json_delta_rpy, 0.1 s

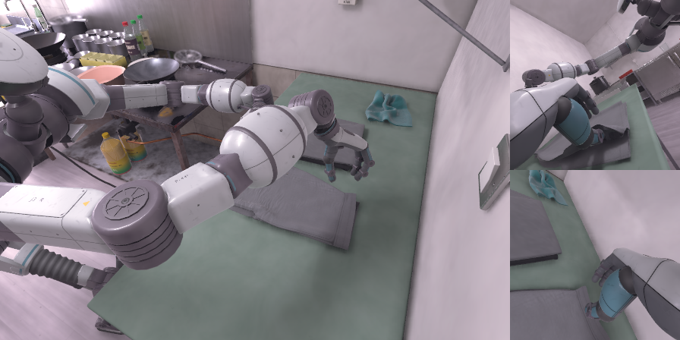R 999 3 125, 4 -17 -98, 97 22 0, 50, tips 21 23 153, 30 93 154, 6 93 154. L 698 218 58, -12 -68 -72, 13 71 -69, 36, tips 21 -30 153, 30 -86 154, 6 -86 155. Base. Camera 785 -590 697, -6 73 -68, 100 3 -5

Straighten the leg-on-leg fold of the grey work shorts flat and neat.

{"left": {"position": {"x": -2.8, "y": 2.0, "z": 1.5}}}
